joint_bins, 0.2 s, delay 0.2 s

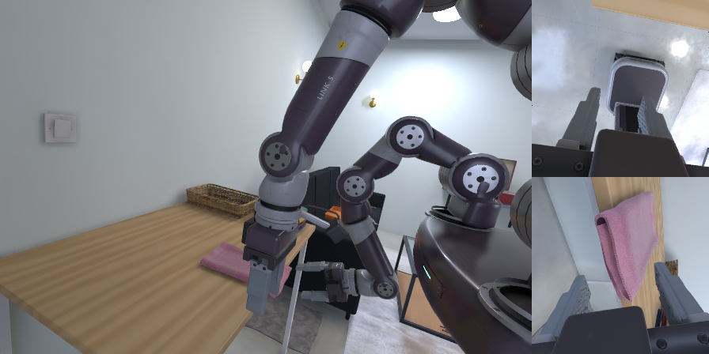R joints -2 66 68 80 1 -104 -89, 382 -180 29, 94 2 -35, 35 -1 94, 75. L joints -2 17 26 114 0 22 2, 377 175 204, 0 0 -100, -1 -100 0, 46. Torso joints 777. Base. Camera 262 519 463, 37 -91 -19, -90 -40 14

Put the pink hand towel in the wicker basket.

128 136 134 107 129 129 128 205 128 129 129 128 128 126 128 124 131 128 128 128
